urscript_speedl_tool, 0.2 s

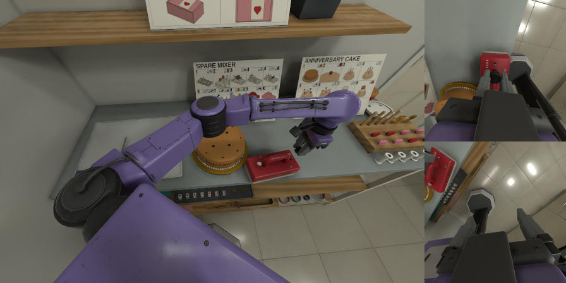R 423 253 13, 0 100 0, 86 0 -52, 94. L 326 481 301, 0 100 0, 9 0 -100, 24. Base. Head 31 55. Camera 628, 0 82 57, 100 0 0

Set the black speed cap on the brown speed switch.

speedl(in_tool([0.000, 0.000, 0.000, 0.00, 0.00, 0.00]), a=5) # right
rq_move(0) # right
speedl(in_tool([0.002, 0.000, 0.066, 0.00, 0.00, 0.00]), a=5) # left
rq_move(255) # left
set_base([0.000, 0.000, 0.00])
set_head([0.00, 0.00])
